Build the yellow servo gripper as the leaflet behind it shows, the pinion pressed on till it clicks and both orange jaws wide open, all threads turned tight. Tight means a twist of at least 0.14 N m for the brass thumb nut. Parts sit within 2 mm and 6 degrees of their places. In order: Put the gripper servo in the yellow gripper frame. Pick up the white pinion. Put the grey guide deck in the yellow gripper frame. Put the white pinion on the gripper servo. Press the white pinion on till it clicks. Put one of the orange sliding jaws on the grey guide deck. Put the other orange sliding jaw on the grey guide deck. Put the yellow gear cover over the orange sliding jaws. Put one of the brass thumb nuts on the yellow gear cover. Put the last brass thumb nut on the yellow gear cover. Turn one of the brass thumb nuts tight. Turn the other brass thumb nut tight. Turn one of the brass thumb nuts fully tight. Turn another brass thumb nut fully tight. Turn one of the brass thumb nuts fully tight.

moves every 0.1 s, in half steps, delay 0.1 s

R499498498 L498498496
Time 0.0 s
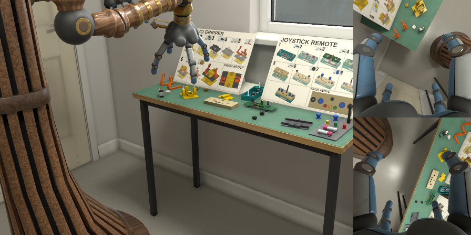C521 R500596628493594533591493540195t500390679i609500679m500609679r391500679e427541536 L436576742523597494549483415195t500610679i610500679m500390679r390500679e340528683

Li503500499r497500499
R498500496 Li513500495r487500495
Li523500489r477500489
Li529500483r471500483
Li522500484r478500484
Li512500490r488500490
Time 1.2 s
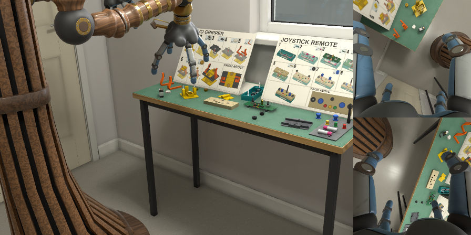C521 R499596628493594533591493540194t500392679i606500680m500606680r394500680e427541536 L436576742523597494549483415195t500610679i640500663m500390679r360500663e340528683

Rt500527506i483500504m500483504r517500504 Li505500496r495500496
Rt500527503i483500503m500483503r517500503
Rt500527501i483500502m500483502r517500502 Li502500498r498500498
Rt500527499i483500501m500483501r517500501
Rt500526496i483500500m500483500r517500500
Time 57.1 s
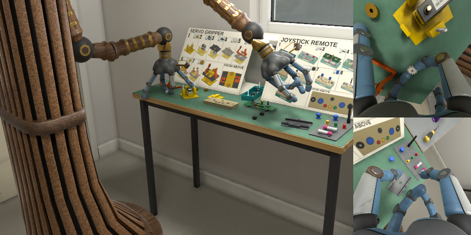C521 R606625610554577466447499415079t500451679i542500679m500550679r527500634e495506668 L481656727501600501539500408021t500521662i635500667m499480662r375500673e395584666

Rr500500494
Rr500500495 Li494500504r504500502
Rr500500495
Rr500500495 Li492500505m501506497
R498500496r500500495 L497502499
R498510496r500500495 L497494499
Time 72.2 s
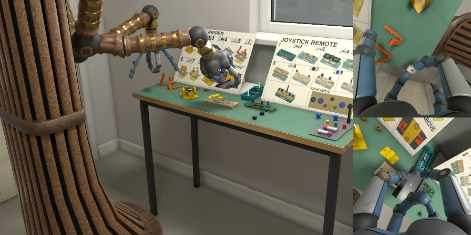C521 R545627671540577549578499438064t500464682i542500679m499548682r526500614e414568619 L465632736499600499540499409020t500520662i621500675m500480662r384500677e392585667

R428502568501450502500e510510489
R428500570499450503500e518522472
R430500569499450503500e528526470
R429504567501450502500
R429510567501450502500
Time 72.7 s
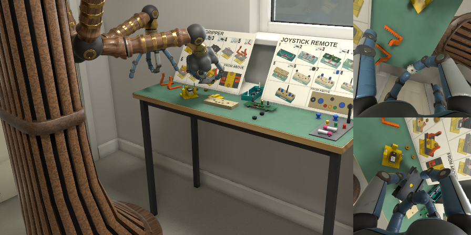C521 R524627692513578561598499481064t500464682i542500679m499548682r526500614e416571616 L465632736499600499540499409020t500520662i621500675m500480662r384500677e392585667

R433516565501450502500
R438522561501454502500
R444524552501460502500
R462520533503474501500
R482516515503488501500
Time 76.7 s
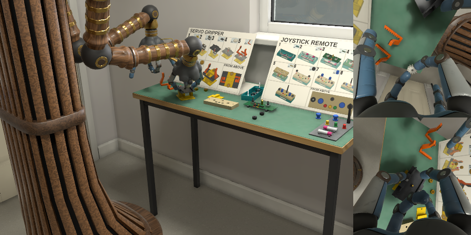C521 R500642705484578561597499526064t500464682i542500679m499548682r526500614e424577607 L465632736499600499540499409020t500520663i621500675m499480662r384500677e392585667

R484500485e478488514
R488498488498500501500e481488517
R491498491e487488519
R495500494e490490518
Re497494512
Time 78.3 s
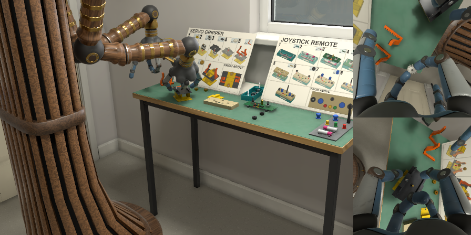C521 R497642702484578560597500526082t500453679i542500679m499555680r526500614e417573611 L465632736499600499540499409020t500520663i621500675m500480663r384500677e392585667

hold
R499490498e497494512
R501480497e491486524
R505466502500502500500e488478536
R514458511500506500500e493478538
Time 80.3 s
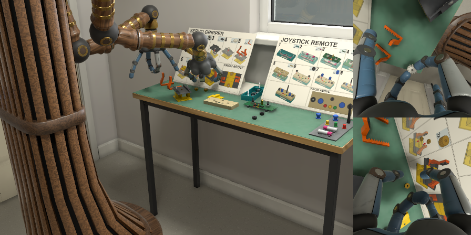C521 R526641726510578561599500484079t500455679i542500679m500555679r526500614e428562636 L465632736499600499540499409020t500520663i621500675m500480663r384500677e391585667

Rt500509503i493500501m500493502
hold
Rt500509503i493500501m500493502
Rt500511501i493500501m501493502
Rt500514499i493500501m501493502
Rt500517496i493500501m500493501
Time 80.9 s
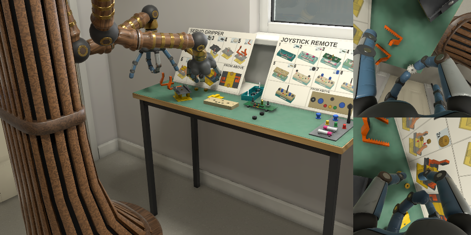C521 R526641726510578561599500484060t500467683i535500680m500547682r526500614e428562636 L465632736499600499540499409020t500520663i621500675m500480663r384500677e391585667

Rt500513496i492500499m500493501
Ri490500498m500493501
Ri492500498m500493501
Rm500491500
Rm500490498
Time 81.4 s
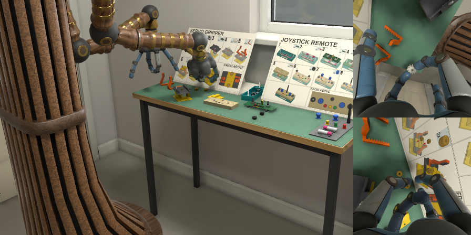C521 R526641726510578561599500484032t500485679i522500680m500537684r526500614e428562636 L465632736499600499540499409020t500520663i621500675m500480663r384500677e391585667

Ri499500500m500488497
Rm500488496
Rm500489497
Rm500491497
Lm500508494
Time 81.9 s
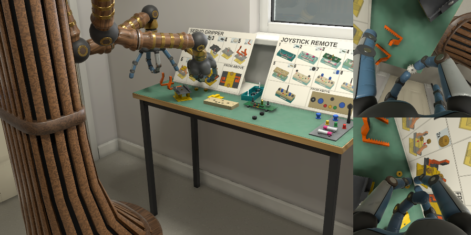C521 R526641726510578561599500484015t500485679i520500679m500520681r526500614e428562636 L465632736499600499540499409020t500520663i621500675m500480663r384500677e391585667

hold
hold
R503506501497500499500
R507516506493498499500
R510524508490496498500
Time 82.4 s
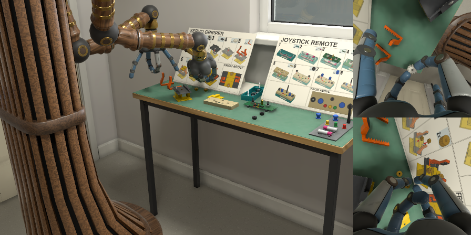C521 R526642726510579561599499484010t500485679i520500679m500515679r526500614e429562636 L465632736499600499540499409020t500520663i621500675m500481663r384500677e391585667

R510530508488496497500
R507526506
R503520501497498499500
R499514498
R498512496
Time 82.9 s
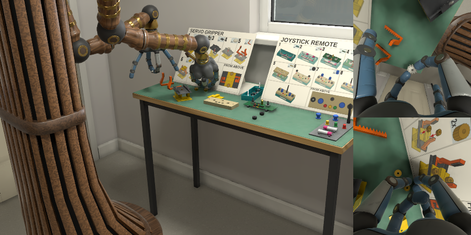C521 R528650728509583555599497488010t500485679i520500679m500515679r526500614e435562639 L465632736499600499540499409020t500520663i621500675m500481663r384500677e391585667

R501506493
R500502491
R499500487
R499498483
R500498480
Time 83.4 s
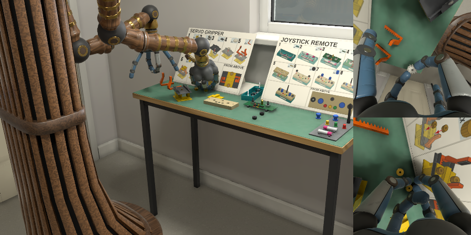C521 R528652727509583555599497488010t500485679i520500679m500515679r526500614e435563637 L465632736499600499540499409020t500520663i621500675m500481663r384500677e391585667

R499498478
R500498476
R501498473
R501500473e495504494
R501498473
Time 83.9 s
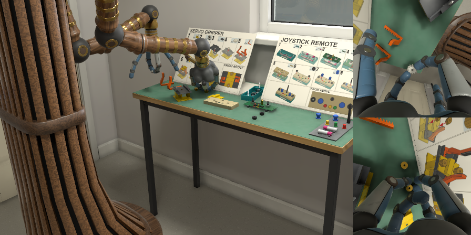C521 R528651721510583555599497488010t500485679i520500679m500515679r526500614e433565634 L465632736499600499540499409020t500520663i621500675m500481663r384500677e391585667

R501498473
R501498473
R499500474
R501500473
R501496482
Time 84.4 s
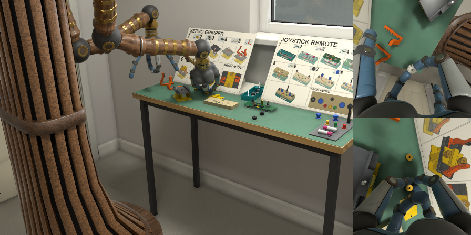C521 R528651714510583555599497488010t500485679i520500679m500515679r526500614e430567631 L465632736499600499540499409020t500520663i621500675m500481663r384500677e391585667

R499492494
R499480498502500499500
R498468501502498499500
R491470513498482501500
R484476527496464500500
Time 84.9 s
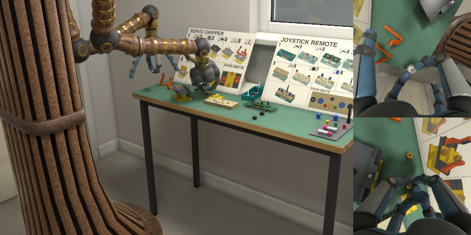C521 R528647712510583555599496488010t500485679i520500679m500515679r526500614e429567630 L465632736499600499540499409020t500520663i621500675m500481663r384500677e392585667

R480484538496450500500
R472490545496440500500e569490530
R469490547496436500500e571480540
R468488550497436499500e573474544
R470490546497438499500e573468544
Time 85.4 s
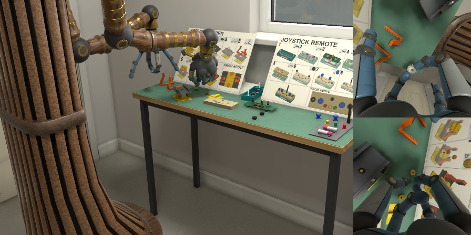C521 R520644723484586549593496537010t500485679i520500679m500515679r526500614e443565635 L465632736499600499540499409020t500520663i621500675m500481663r384500677e391585667

R472494541497444499500e568464544
R482500528499462498500
R492504510499482498500
R496504500500494500500
hold
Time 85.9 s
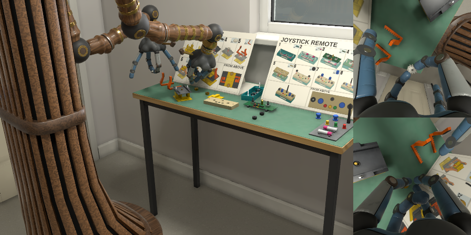C521 R514644733467587536569496572010t500485679i520500679m500515679r526500614e457559644 L465632736499600499540499409020t500520663i621500675m500481663r384500677e391585667

R499498498
hold
hold
R500506500
R500516500503500501500
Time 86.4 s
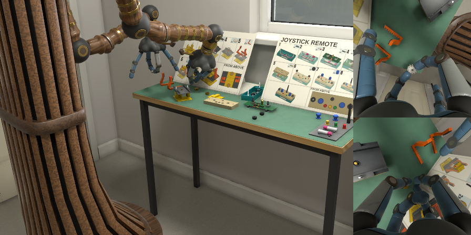C521 R514644733467587536569496572010t500485679i520500679m500515679r526500614e458559644 L465632736499600499540499409020t500520663i621500675m500481663r384500677e391585667

R499520498
R501522497
R501520497
R498516496
R498510496
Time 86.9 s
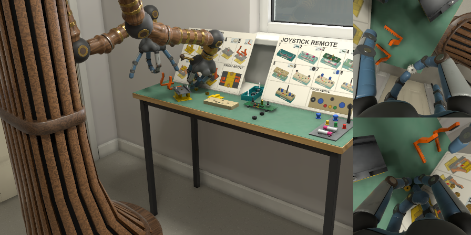C521 R514650733466586537569496572010t500485679i520500679m500515679r526500614e461559643 L465632736499600499540499409020t500520663i621500675m500481663r384500677e391585667

R500504496
R504500489
R507498486
R508498483501502502500
R507498481
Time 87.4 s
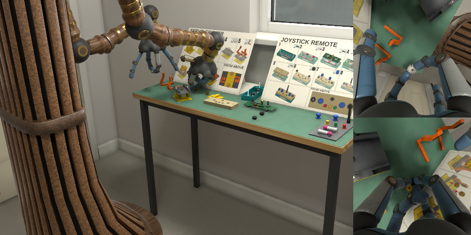C521 R515651731466586537569496572010t500485679i520500679m500515679r526500614e461560642 L465632736499600499540499409020t500520663i621500675m500481663r384500677e391585667

R509498481
R508498479502502499500
R507498477
R508498474
R509498476501502502500
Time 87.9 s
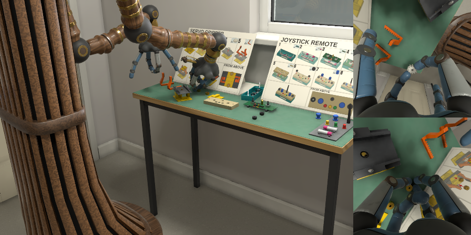C521 R517651726466586539570496571010t500485679i520500679m500515679r526500614e460562639 L465632736499600499540499409020t500520663i621500675m500481663r384500677e391585667

R509500476
R507500477
R507498477501500502500e504500498
R509498476501502502500e504500498
R507498477e503502497
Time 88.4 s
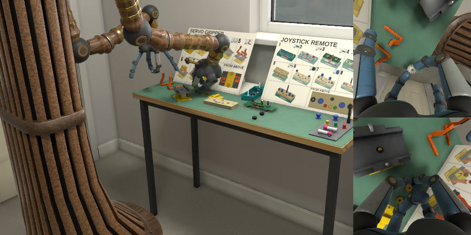C521 R520651720466585540571496570010t500485679i520500679m500515679r526500614e459564637 L465632736499600499540499409020t500520663i621500675m500481663r384500677e391585667

R505500482
R504498489
R500496496
R497492499
R496482502
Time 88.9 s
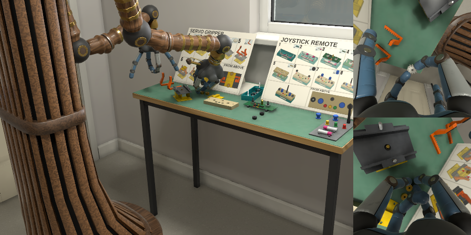C521 R521651717466585540572496570010t500485679i520500679m500515679r526500614e459565636 L465632736499600499540499409020t500520663i621500675m500481663r384500677e391585667

R496472500
R502460495 Lm500507495
R509452487
R522444475501502502500
R531440462501504502500
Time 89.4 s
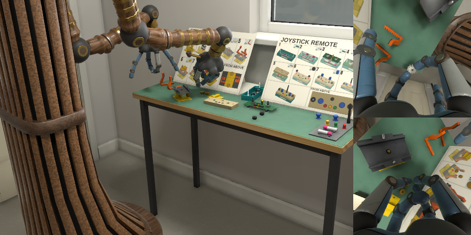C521 R522641716466585540572496569010t500485679i520500679m500515679r526500614e456565636 L465632736499600499540499409020t500520663i621500675m500480663r384500677e391585667

R527450439501518502500e483510486
R517466422501534502500
R508480415499544503500e448536444
R501486416499548503500
R502488418502548504500
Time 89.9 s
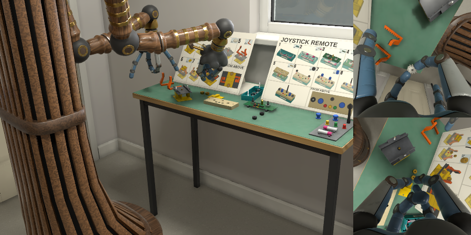C521 R528631697478585548589496546010t500485679i520500679m500515679r526500614e448571627 L465632736499600499540499409020t500520663i621500675m500480663r384500677e391585667

R503488420502546504500
R503490420499546503500
R502488413499552503500e425482503
R502486403500558504500
R500486399500560504500
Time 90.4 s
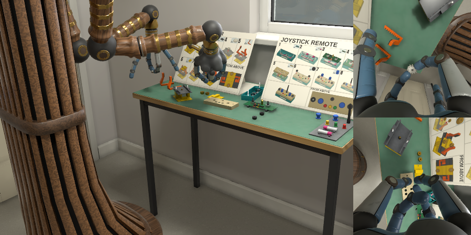C521 R529627674502584555600498500010t500485679i520500679m500515679r526500614e428573619 L465632736499600499540499409020t500520663i621500675m500480663r384500677e392585667

R501488401499560503500
R501490416498550501500
R502494436498538501500
R501498462498522501500
R500500485498508501500
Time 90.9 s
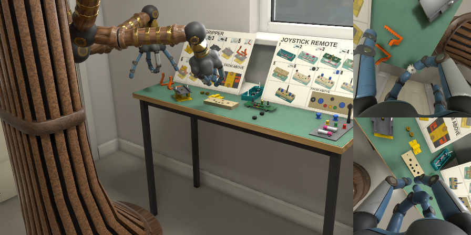C521 R530624652525583550590500456010t500485679i520500679m500515679r526500614e410561628 L465632736499600499540499409020t500520663i621500675m500480663r384500677e392585667

R500500496
hold
hold
Rt500498500i527500508m500502500r490500525
Rt500492500i599500497m500507500r430500569
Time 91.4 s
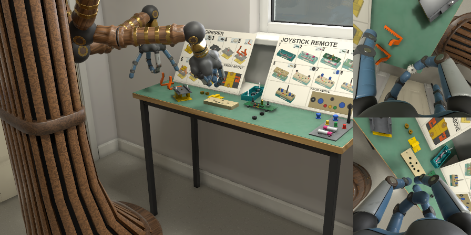C521 R531624652525584549589500454010t500485679i521500680m500515679r526500615e410560629 L465632736499600499540499409020t500520663i621500675m500480663r384500677e392585667

Rt500488501i618500478m500513500r350500553
Rt500485500i589500471m500515500r348500517
Rt500484500i540500477m500516500
Rt500482500i514500489m500518500r461500479
Rt500487499i506500495m500519500r488500491
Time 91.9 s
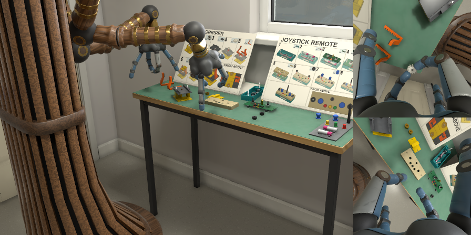C521 R531624652525584549589500454048t500465679i642500661m500533678r365500667e410560629 L465632736499600499540499409020t500520663i621500675m500480663r384500677e392585667

Rt500485500m500521501r495500496
Rt500483500m500520501r495500496
Rt500481500m500519500r495500495
Rt500485500m500513500r496500496
Rt500512500m500488500 L506492493
